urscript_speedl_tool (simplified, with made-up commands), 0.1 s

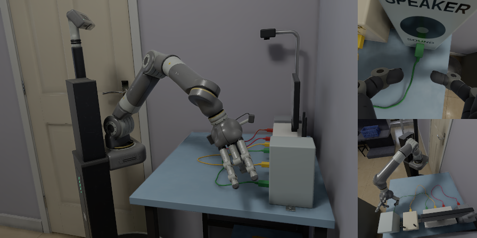R 199 401 917, 46 88 -8, -21 2 -98, 46, tips 0 -36 159, 30 126 156, 0 33 160, -30 125 156. Camera 505, -1 24 97, 100 6 0

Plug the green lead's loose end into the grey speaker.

speedl(in_tool([-0.114, -0.026, -0.208, 0.02, -0.02, 0.02]), a=5)
rq_move(174)
set_thumb([0.000, 0.000, 0.000])
set_index([0.000, 0.000, 0.000])
set_middle([0.000, 0.000, 0.000])
set_ring([0.000, 0.000, 0.000])
